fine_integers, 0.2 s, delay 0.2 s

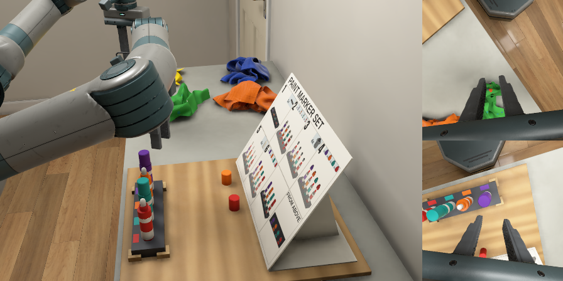R 509 23 180, 0 0 -100, 45 89 0, 42. L 455 396 244, 0 0 -100, -87 50 0, 27. Camera 496 -974 746, 12 86 -50, 99 -16 -4
50870,2339,18015,-7333,-30515,19,4199,45500,39635,24362,15723,-27190,8,2720

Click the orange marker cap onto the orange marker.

60747,3334,12120,-7341,-30563,35,4199,45565,39629,24323,15715,-27183,4,2720
